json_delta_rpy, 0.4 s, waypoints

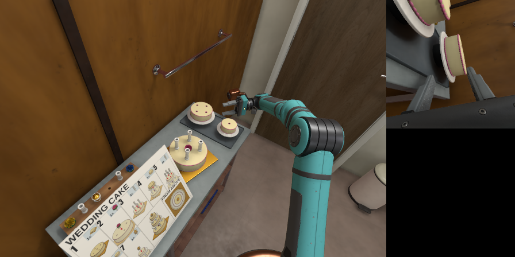R 658 -630 58, 67 73 -12, 9 8 99, 56. Camera 372 174 763, 35 -59 -72, -83 -56 6

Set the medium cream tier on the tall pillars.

{"arm": {"position": {"x": 53.1, "y": 52.7, "z": -0.2}, "rotation": {"roll": 0.1, "pitch": -1.0, "yaw": -0.3}}}
